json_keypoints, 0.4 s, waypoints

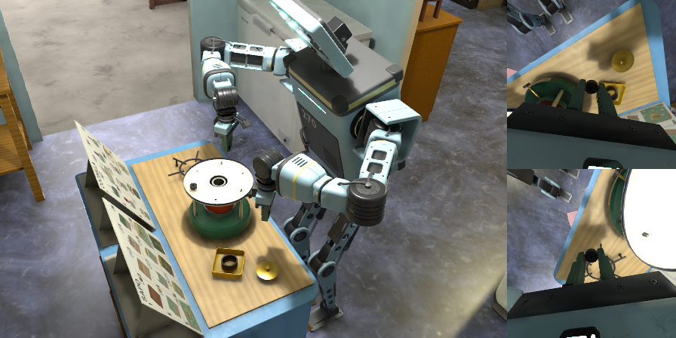R 382 -152 195, 0 0 -100, 76 65 0, 23. L 409 205 182, 0 0 -100, 65 76 0, 22. Base. Camera 937 1118 1247, -36 -68 -64, -89 45 2
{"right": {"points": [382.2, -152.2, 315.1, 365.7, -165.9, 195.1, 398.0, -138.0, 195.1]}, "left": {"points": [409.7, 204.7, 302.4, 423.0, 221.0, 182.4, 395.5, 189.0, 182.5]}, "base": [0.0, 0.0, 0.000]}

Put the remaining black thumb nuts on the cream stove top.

{"right": {"points": [399.0, -130.7, 351.8, 398.7, -140.4, 231.8, 399.6, -120.5, 231.9]}, "left": {"points": [420.1, 155.8, 341.8, 418.1, 165.8, 221.8, 421.0, 145.8, 221.8]}}
